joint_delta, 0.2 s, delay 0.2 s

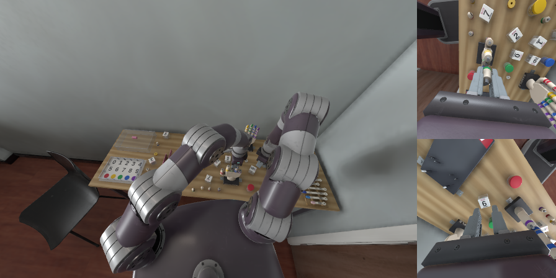R joints 32 37 19 111 0 14 -72, 352 -374 162, -1 0 -100, -65 76 1, 26. L joints -54 47 14 75 -1 44 -50, 345 -205 216, 0 1 -100, 97 -26 0, 18. Torso joints 810. Base. Camera 17 -15 899, 60 -9 -79, -15 -99 0

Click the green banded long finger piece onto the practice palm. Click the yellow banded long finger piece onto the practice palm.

L501510504496500489492482 B500500500
